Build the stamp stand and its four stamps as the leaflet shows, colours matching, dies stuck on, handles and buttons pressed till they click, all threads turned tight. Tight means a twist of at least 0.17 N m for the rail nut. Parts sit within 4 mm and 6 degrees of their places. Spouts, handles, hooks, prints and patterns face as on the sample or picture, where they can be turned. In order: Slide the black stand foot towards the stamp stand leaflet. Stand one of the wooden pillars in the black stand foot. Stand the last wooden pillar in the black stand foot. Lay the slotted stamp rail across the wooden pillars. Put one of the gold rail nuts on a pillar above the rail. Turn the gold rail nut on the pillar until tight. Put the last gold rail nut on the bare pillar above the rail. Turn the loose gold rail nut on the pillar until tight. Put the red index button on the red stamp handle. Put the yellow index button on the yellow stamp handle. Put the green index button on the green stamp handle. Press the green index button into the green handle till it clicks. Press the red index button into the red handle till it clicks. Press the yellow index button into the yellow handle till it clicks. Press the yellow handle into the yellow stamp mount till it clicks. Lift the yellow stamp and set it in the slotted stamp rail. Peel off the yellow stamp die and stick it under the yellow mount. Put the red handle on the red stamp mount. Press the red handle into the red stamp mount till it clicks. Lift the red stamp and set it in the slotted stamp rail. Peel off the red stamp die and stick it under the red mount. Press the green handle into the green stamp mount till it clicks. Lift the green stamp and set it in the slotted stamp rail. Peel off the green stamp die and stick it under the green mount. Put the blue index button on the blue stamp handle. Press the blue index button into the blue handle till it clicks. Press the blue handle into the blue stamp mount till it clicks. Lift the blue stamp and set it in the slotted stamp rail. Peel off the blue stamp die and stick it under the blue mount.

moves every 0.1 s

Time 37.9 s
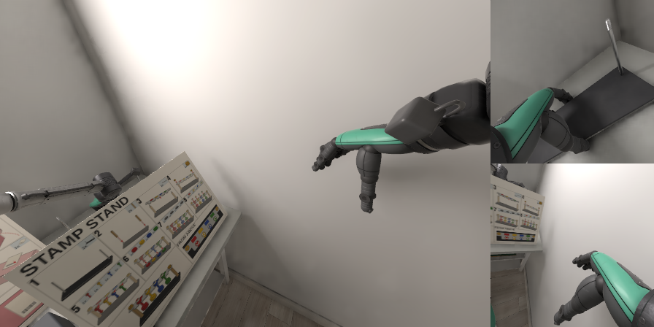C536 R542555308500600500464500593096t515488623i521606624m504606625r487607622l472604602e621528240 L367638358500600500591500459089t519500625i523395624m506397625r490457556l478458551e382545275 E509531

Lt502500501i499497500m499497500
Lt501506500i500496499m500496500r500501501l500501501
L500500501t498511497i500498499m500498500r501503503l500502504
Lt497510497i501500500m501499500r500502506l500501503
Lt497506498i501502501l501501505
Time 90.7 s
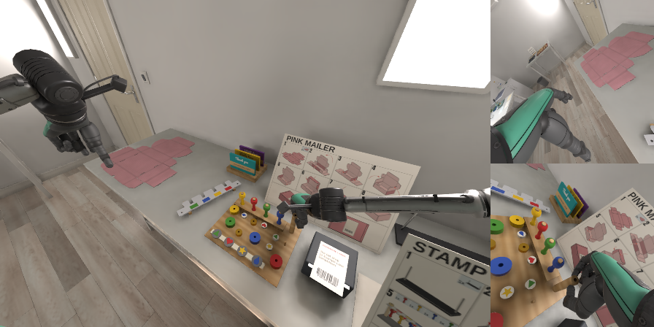C536 R539622336500600500495500600005t518531606i518559608m507544571r490540564l479539558e603532269 L400560340500600501584501445096t515512623i524394624m506393625r490460566l479461559e373533258 E509531

Rm500500497r500500497l501500497
Rm500500497r500500497
Rm500500497r500500497l500500498
R500499500t500503498m500500497r500500497l500500498
R500495500i501494497m500500497l500500498
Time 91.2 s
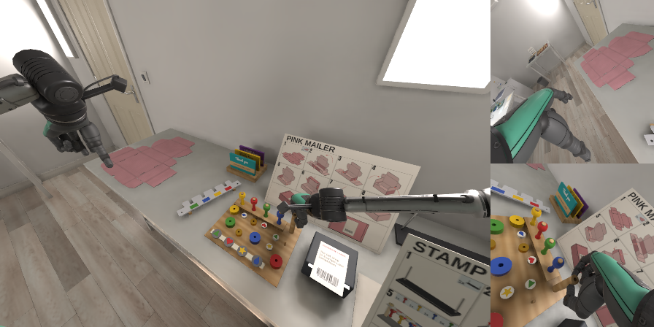C536 R539622336500600500495500600005t518532606i518560608m507544567r491540559l479539554e603532269 L400560340500600501584501445096t515512623i524394624m506393625r490460566l479461559e373533258 E509531

R500490500m500500497r500501498l500501498
R500486499
R501484499499500499500m500501498r499501498l500501499
R501481500
R500478500e500486497
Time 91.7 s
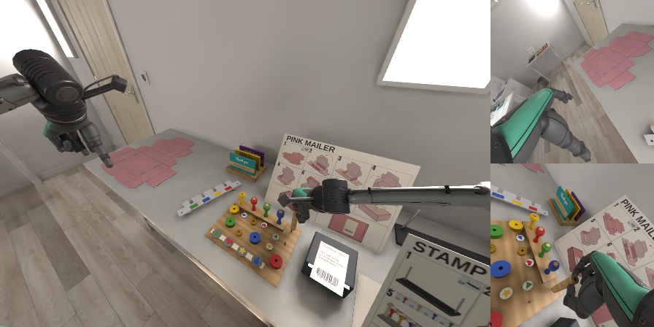C536 R540615336501600499495501600005t518532606i518560608m507545563r490541557l479540552e604528268 L400560340500600501584501445096t515512623i524394624m506393625r490460566l479461559e373533258 E509531

R501468501r500502499l500501499e503481493
R502458502e505479489 Le500498499
R506453501e507478485
R511456498e510482481
R521462496500500500500e515488475
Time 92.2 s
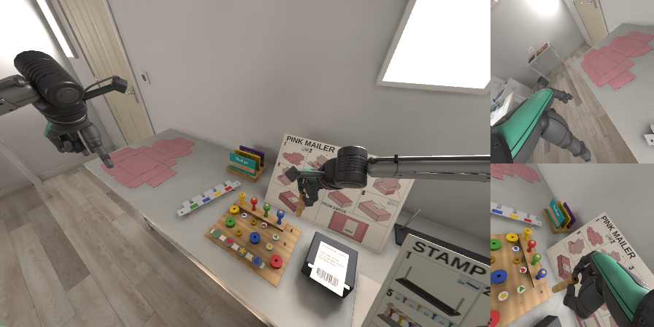C536 R542594336501600499495501600005t518532606i518560608m507545563r490543556l478541551e607518261 L400560340500600501584501445096t515512623i524394624m506393625r490460566l479461559e373533258 E509531

R531471494
R542482491
R549490488
R553493488
R554494487500500500500
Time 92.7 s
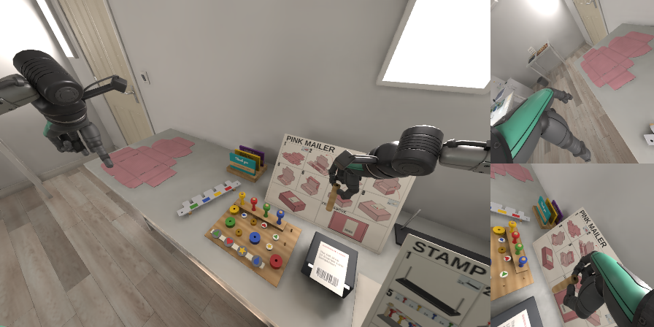C536 R564585331500600499495501600004t518533606i518559608m507545563r490543556l478541551e619522242 L400560340500600501584501445096t515512623i524394624m506393625r490460566l479461559e373533258 E509531

R554494487t499503499i501493497l500501500
R554493487
R554494487
R554494487i501494497
R554493488
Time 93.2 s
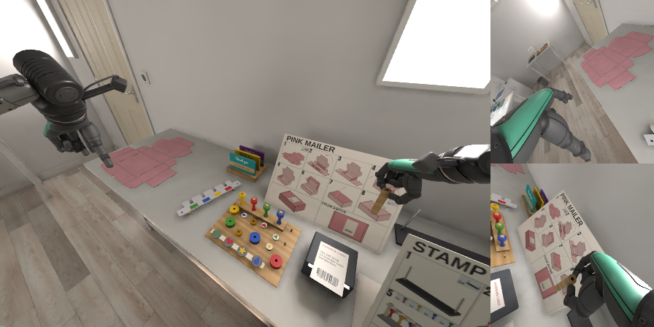C536 R592582324500600499494501600004t517532607i518558608m507545563r490543556l478542551e625533221 L400560340500600501584501445096t515512623i524394624m506393625r490460566l479461559e373533258 E509531

R553494489
R551495493
R548497498500501500500
R542499505
R536501510
